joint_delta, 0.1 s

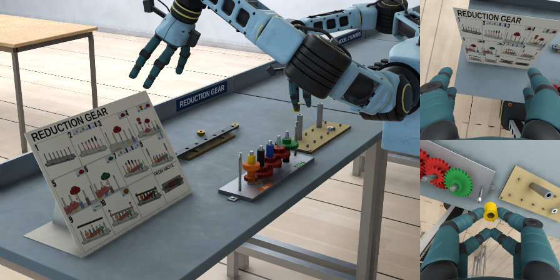R joints 110 39 -110 95 109 -91 119, 465 -185 173, -16 -7 -98, 39 -92 1, 14, tips 19 -14 131, 19 16 131, -19 6 128, -19 -5 127. L joints -7 112 33 90 -76 87 -71, 487 465 402, 47 6 -88, 14 -99 0, 112, tips 19 66 131, 19 -66 131, -19 -66 131, -19 66 131. Torso joints 705. Base. Camera -375 1531 733, 53 -78 -34, -83 -56 0

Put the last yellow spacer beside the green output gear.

R487403524470528512575486t500514495i501475488m500487494r500512494 L501498499502499500500500 T501 B500500500
